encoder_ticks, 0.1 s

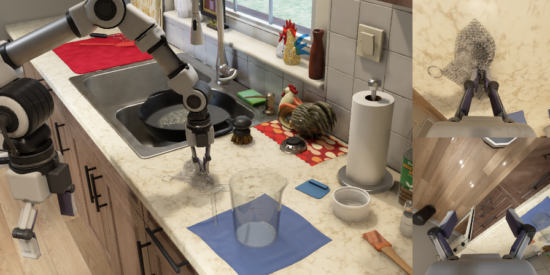R joints 151 0 94 0 -56 0, 563 -248 264, 0 0 -100, 0 100 0, 96. L joints 120 18 83 -15 -36 -67, 608 382 18, 0 0 -100, 90 44 0, 10. Torso joints 720. Camera 1001 -791 759, -27 84 -46, 96 28 -5
3762,2048,3117,2049,1406,2047,96,3416,2248,2998,1880,1636,1281,10,720

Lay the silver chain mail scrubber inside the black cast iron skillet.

3762,2048,3117,2049,1405,2047,96,3417,2247,2996,1881,1634,1281,5,720
